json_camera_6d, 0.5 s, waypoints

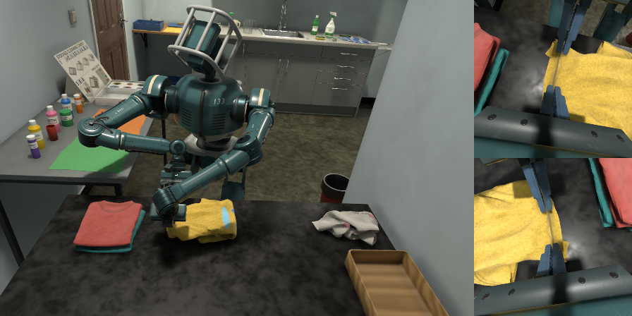R -232 169 1174, -3 100 -1, -100 -3 -8, 3. L -230 219 1093, -9 45 89, 100 5 8, 2. Base. Camera 1540, 8 -85 -52
{"right": {"position": [-0.232, 0.169, 1.174], "rotation": [0.083, -0.003, -0.997, -0.996, -0.033, -0.083], "gripper": 0.003}, "left": {"position": [-0.230, 0.219, 1.093], "rotation": [0.003, -0.893, 0.450, 0.995, 0.045, 0.083], "gripper": 0.002}, "base": [0.000, 0.000, 0.000]}

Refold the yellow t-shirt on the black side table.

{"right": {"position": [-0.233, 0.166, 1.179], "rotation": [0.034, -0.006, -0.999, -0.997, -0.063, -0.033], "gripper": 0.000}, "left": {"position": [-0.236, 0.217, 1.097], "rotation": [0.050, -0.890, 0.453, 0.997, 0.075, 0.036], "gripper": 0.000}, "base": [0.000, 0.000, 0.000]}
